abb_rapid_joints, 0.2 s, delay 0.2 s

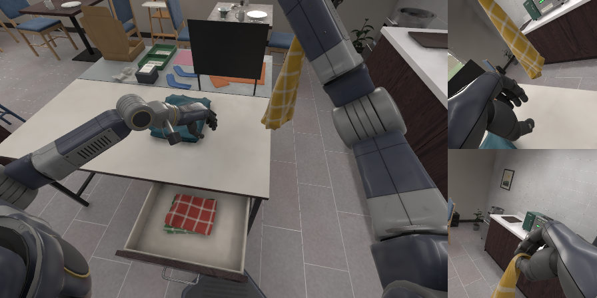R joints 1 92 -45 55 -11 -98 76, 715 -177 1432, 58 -21 -78, 40 -77 50, 0, tips 16 45 122, 22 57 125, 4 54 124, -13 51 121, -28 53 109. L joints 57 71 -86 103 75 -43 -4, 527 96 1137, 21 -23 -95, -65 70 -31, 30, tips 15 -24 124, 22 -69 125, 4 -69 125, -12 -70 121, -28 -72 110. Torso joints 730. Base. Head 5 52. Camera 110 2 1584, 61 6 -79, 9 -100 0
T_ROB_R: MoveAbsJ [1.3,92.1,-45.1,55.1,-10.9,-98.5,76.5], vmax, fine, tool0;
T_ROB_R: g_MoveTo 0.0;
T_ROB_R: Set_thumb [16.1,45.4,121.7];
T_ROB_R: Set_index [21.6,56.9,125.3];
T_ROB_R: Set_middle [4.1,54.2,124.3];
T_ROB_R: Set_ring [-12.7,50.7,121.4];
T_ROB_R: Set_little [-27.6,53.2,109.4];
T_ROB_L: MoveAbsJ [56.7,70.6,-85.6,103.2,75.4,-43.1,-4.1], vmax, fine, tool0;
T_ROB_L: g_MoveTo 30.0;
T_ROB_L: Set_thumb [14.9,-24.3,124.4];
T_ROB_L: Set_index [21.5,-69.3,125.4];
T_ROB_L: Set_middle [4.2,-69.3,125.4];
T_ROB_L: Set_ring [-12.3,-69.7,121.3];
T_ROB_L: Set_little [-27.8,-72.1,109.5];
Set_torso [730.1];
Set_base [0.0,0.0,0.0];
Set_head [5.0,51.9];

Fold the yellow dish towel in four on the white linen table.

T_ROB_R: MoveAbsJ [1.2,92.1,-45.1,54.9,-10.9,-98.5,76.5], vmax, fine, tool0;
T_ROB_R: Set_thumb [17.6,58.2,115.7];
T_ROB_R: Set_index [20.4,46.1,120.9];
T_ROB_R: Set_middle [4.5,50.0,122.3];
T_ROB_R: Set_little [-27.4,54.0,109.4];
T_ROB_L: MoveAbsJ [56.8,70.6,-85.6,103.1,75.6,-43.1,-4.3], vmax, fine, tool0;
T_ROB_L: g_MoveTo 30.2;
T_ROB_L: Set_thumb [15.0,-23.8,124.4];
T_ROB_L: Set_index [21.6,-69.3,125.3];
T_ROB_L: Set_middle [4.2,-69.1,124.9];
T_ROB_L: Set_ring [-12.4,-70.0,121.3];
T_ROB_L: Set_little [-27.7,-72.5,109.5];
Set_base [-2.1,63.1,-0.9];
